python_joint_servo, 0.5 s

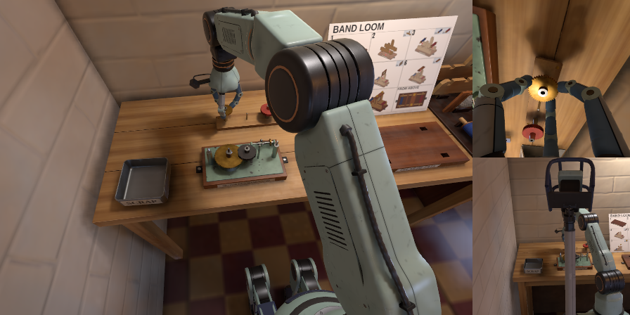R joints -15 39 59 -3 71 33, 594 161 73, 1 0 -100, 96 -29 0, 36, tips 0 -41 147, 16 9 146, -17 9 146. Torso joints 158. Base. Camera 52 200 575, 55 -8 -83, -14 -99 0
arm.servo_j([-0.264, 0.678, 1.022, -0.051, 1.246, 0.568])
arm.gripper.move(0.036)
arm.move_thumb(0.000, -0.041, 0.147)
arm.move_index(0.016, 0.009, 0.146)
arm.move_middle(-0.017, 0.009, 0.146)
torso.move(0.158)
base.move(0.000, 0.000, 0.000)

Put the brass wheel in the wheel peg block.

arm.servo_j([-0.264, 0.683, 1.033, -0.051, 1.229, 0.568])
arm.gripper.move(0.039)
arm.move_thumb(0.000, -0.044, 0.146)
arm.move_index(0.018, 0.010, 0.146)
arm.move_middle(-0.019, 0.010, 0.146)
